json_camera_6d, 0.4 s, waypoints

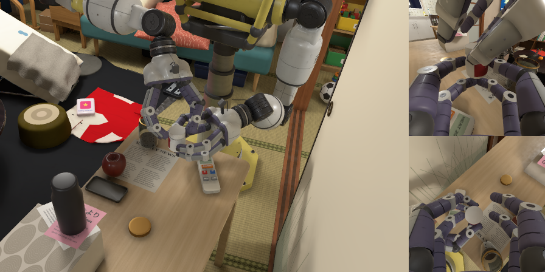R -89 -20 1241, 16 99 6, -93 17 -34, 70, tips 30 -47 235, 29 48 235, -29 48 235, -29 -48 235. L -89 33 1315, -85 41 -33, -52 -59 62, 47, tips 30 36 235, 29 -37 235, -29 -10 226, -29 11 226. Camera 986, 9 -75 -65
{"right": {"position": [-0.089, -0.020, 1.241], "rotation": [0.340, 0.000, -0.940, -0.927, 0.170, -0.335], "gripper": 0.070, "thumb": [0.030, -0.047, 0.235], "index": [0.029, 0.048, 0.235], "middle": [-0.029, 0.048, 0.235], "ring": [-0.029, -0.048, 0.235]}, "left": {"position": [-0.089, 0.033, 1.315], "rotation": [-0.057, -0.696, -0.716, -0.518, -0.593, 0.617], "gripper": 0.047, "thumb": [0.030, 0.036, 0.235], "index": [0.029, -0.037, 0.235], "middle": [-0.029, -0.010, 0.226], "ring": [-0.029, 0.011, 0.226]}}

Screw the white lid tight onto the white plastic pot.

{"right": {"position": [-0.084, -0.021, 1.241], "rotation": [0.339, 0.003, -0.941, -0.927, 0.170, -0.333], "gripper": 0.070, "thumb": [0.030, -0.047, 0.235], "index": [0.029, 0.049, 0.235], "middle": [-0.029, 0.048, 0.235], "ring": [-0.029, -0.048, 0.235]}, "left": {"position": [-0.089, 0.032, 1.315], "rotation": [-0.057, -0.696, -0.716, -0.518, -0.593, 0.617], "gripper": 0.032, "thumb": [0.030, 0.008, 0.225], "index": [0.031, 0.004, 0.219], "middle": [-0.029, 0.003, 0.221], "ring": [-0.029, -0.002, 0.221]}}
